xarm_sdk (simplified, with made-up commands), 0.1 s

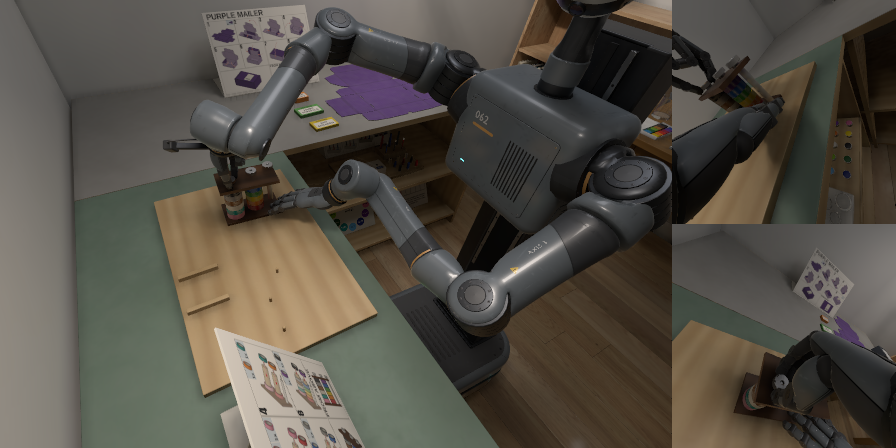R 622 -301 141, 0 0 -100, -32 -95 0, 19, tips 16 28 124, 25 64 125, 6 63 125, -14 43 56. L 447 -220 6, 4 -5 -100, -69 72 -6, 28, tips 58 -103 74, 33 -143 96, 6 -153 102, -22 -144 97. Base. Camera 707 388 660, -34 -62 -71, -90 44 5
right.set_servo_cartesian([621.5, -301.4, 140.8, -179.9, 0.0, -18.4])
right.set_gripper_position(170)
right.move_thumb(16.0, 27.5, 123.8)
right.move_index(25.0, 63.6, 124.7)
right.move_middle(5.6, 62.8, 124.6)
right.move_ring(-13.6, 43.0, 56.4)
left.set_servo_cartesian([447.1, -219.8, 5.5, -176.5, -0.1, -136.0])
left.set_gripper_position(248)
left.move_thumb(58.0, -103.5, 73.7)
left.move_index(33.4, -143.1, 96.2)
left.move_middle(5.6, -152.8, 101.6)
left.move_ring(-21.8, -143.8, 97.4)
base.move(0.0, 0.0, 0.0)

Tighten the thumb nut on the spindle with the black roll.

right.set_servo_cartesian([622.3, -302.2, 147.6, -179.9, 0.0, -12.9])
right.set_gripper_position(189)
right.move_thumb(16.0, 26.5, 123.8)
right.move_index(25.0, 65.6, 124.7)
right.move_middle(5.6, 64.8, 124.6)
right.move_ring(-13.6, 41.9, 56.4)
left.set_servo_cartesian([445.8, -216.8, -5.5, -180.2, -0.3, -135.9])
left.set_gripper_position(115)
left.move_thumb(58.6, -103.1, 73.9)
left.move_index(33.2, -143.7, 95.7)
left.move_middle(3.6, -134.0, 118.0)
left.move_ring(-22.0, -143.6, 97.4)
base.move(0.1, 0.0, 0.0)
